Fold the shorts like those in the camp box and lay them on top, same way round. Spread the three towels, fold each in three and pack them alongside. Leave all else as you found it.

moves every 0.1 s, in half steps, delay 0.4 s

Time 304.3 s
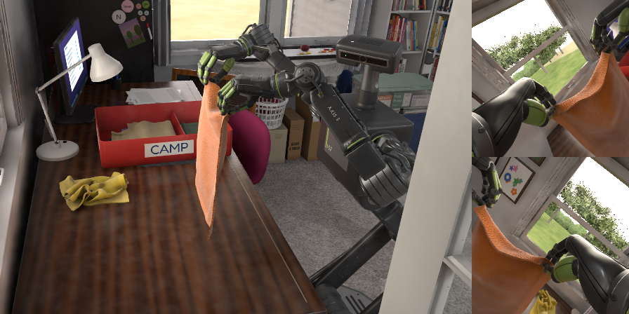C527 R483612598456585470430447453001t519542622i521560625m504557625r487554622l473555609e528609697 L499612542448585511583553482000t514457621i521441625m504441624r488446622l472444609e587629489

hold
hold
hold
hold
hold
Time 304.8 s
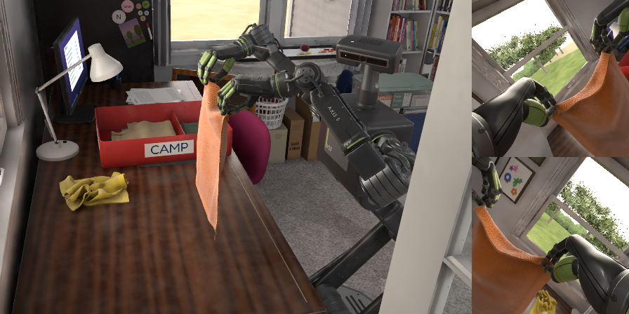C527 R483612598456585470430447453001t519542622i521560625m504557625r487554622l473555609e528609697 L499612542448585511583553482000t514457621i521441625m504441624r488446622l472444609e587629489

hold
hold
hold
hold
hold
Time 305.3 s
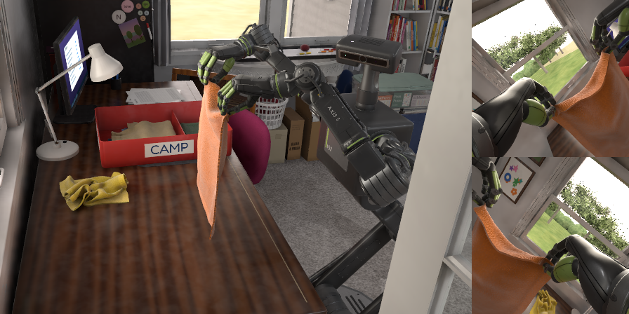C527 R483612598456585470430447453001t519542622i521560625m504557625r487554622l473555609e528609697 L499612542448585511583553482000t514457621i521441625m504441624r488446622l472444609e587629489

hold
hold
hold
hold
hold
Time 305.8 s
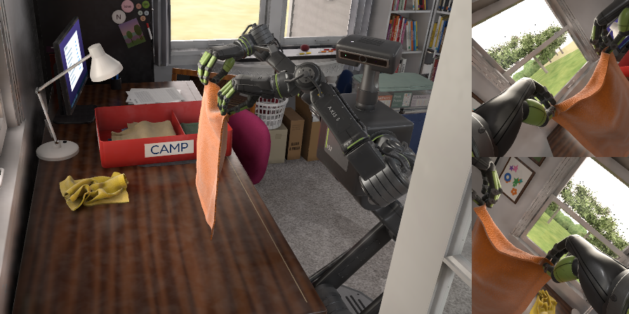C527 R483612598456585470430447453001t519542622i521560625m504557625r487554622l473555609e528609697 L499612542448585511583553482000t514457621i521441625m504441624r488446622l472444609e587629489

hold
hold
hold
R489502499499500502500 L490502498499498502500
R475508497498502504500 L474508494500496504500
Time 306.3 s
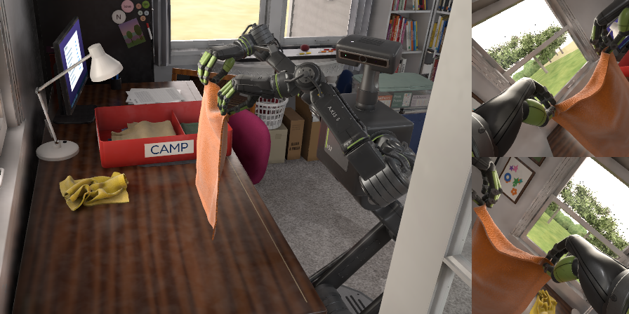C527 R483612598456585470430447453001t519542622i521560625m504557625r487554622l473555609e528609697 L499612542448585511583553482000t514457621i521441625m504441624r488446622l472444609e587629489

R456514495497504505500 L459514490501494507500
R442518493495504506500 L445518485502492510500
R430522489493506510500 L433524482502488510500
R422526488492506512500e478522481 L425528481503486512500
R423528486492506512500 L423528480502488514500
R425526485493506510500 L426526479500488513500
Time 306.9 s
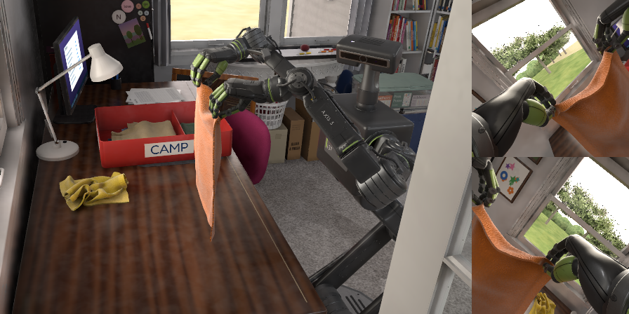C527 R475615597453583470430444455001t519542622i521560625m504557625r487554622l473555609e526611696 L492614540445583509581556485000t514457621i521441625m504441624r488446622l472444609e585631489

R424526482496506509500 L426526479500490509500e466514517
R423524480497504507500 L424526478501492507500e464510521
R425522481496504505500 L425524476501494507500
R429524482496504505500 L430524479499494506500
R441524484497504507500e482522463 L444522483499494506500
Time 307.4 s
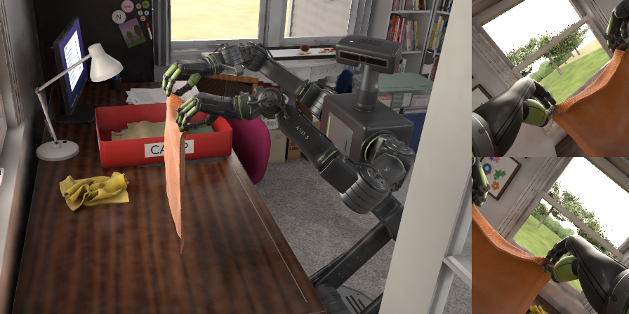C527 R452623593443576469434435463001t519542622i521560626m504557625r487554622l473555609e518618689 L469623533435576504576565495000t514457621i521441625m504441624r488446622l472444609e575637493

R459522490 L459522490499496506500
R482522496 L480524495
R499524502500502500500 L500524500500498500500
R514524504502502496500 L514524504500500496500
R521526507503500495500 L523524508501502494500
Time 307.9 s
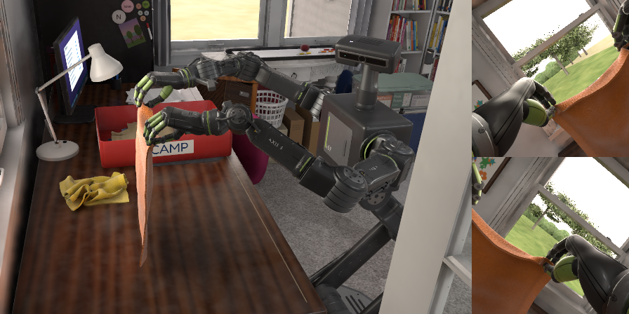C527 R434629588440573469435432466001t519543622i521560626m504557625r487554622l473555609e514623680 L452629528432573501573568499000t514457621i521441625m504441624r488446622l472444609e567640498

R526528510504498491500 L529528509500504491500
R533530511505496489500 L533530511499504488500
R541530512507496490500e508494521 L539532511498506486500
R548532516508496488500 L546532515500506485500
R550534516508496488500 L551534515500506485500e529500480
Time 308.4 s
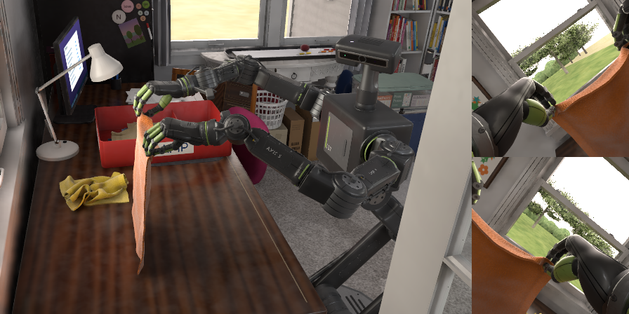C527 R436637589441575470433434465001t519542622i521560626m504557625r487554622l473555609e513627680 L453637528434575501575566499000t514457621i521441625m504441624r488446622l472444609e567644498

R552538516506494487500 L552536516500506487500
R552544516506494487500 L552542516499508488500
R554548516507496490500 L552548516497508488500
R556550517507496490500 L556550517497506488500
R558552518507496490500 L558552518500506487500
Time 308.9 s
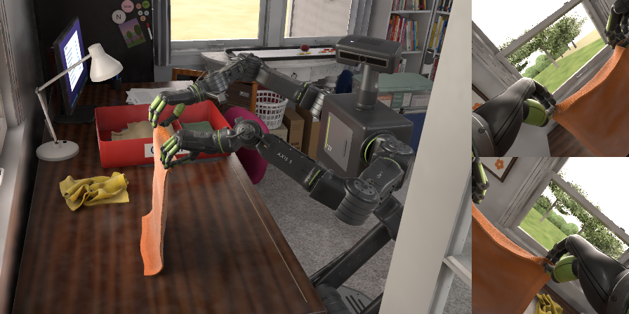C527 R447647592451583473428444459001t519542622i521560626m504557625r487554622l473555609e514626687 L465647532444583504583556494001t514457621i521441625m504441624r488446622l472444609e574645493

R558556518508496488500e507510523 L558554518500508487500
R558558518508494488500e508508521 L558558518499508488500
R558558518507494490500 L559558516497506488500
R558558518507496490500 L559558516497506488500e533508487
R556558517507496490500 L556558517499508488500
